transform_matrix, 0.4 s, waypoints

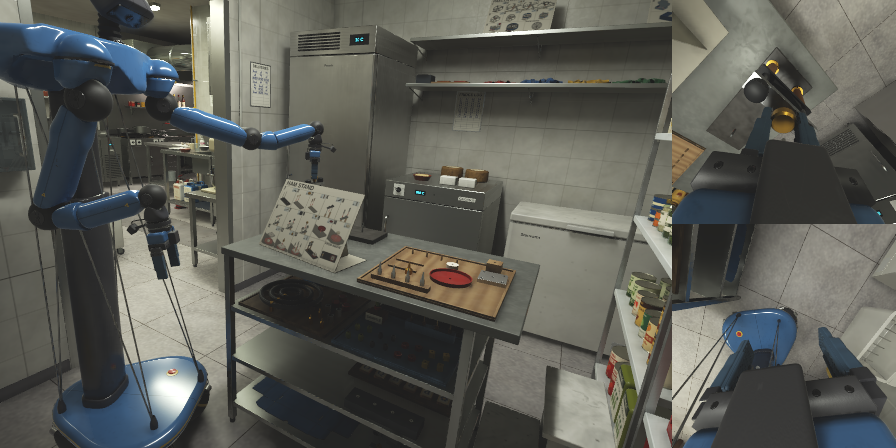R 269 -215 918, 15 0 -99, 8 -100 1, 94. L 648 554 1113, 0 -1 -100, -8 100 -1, 35. Base. Camera 779 -1300 1383, -1 96 -26, 100 2 5
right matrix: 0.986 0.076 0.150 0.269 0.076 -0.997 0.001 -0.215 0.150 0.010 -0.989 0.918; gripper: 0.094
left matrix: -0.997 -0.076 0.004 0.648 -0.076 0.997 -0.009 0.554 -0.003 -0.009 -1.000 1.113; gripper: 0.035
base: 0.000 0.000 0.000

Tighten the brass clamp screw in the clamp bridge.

right matrix: 0.986 0.076 0.150 0.268 0.076 -0.997 0.001 -0.215 0.150 0.010 -0.989 0.918
left matrix: -0.686 0.728 0.006 0.647 0.728 0.686 -0.001 0.555 -0.005 0.004 -1.000 1.113; gripper: 0.000
